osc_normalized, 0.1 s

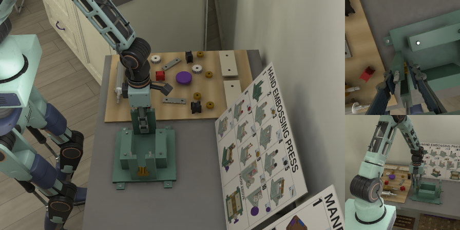R 468 -144 64, 0 0 -100, 0 -100 0, 30. Base. Camera 575 -966 1046, -1 65 -76, 100 -2 -3

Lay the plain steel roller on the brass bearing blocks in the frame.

[0.000, 0.000, 0.046, 0.000, 0.000, 0.000, 0.47, 0.000, 0.000, 0.000]
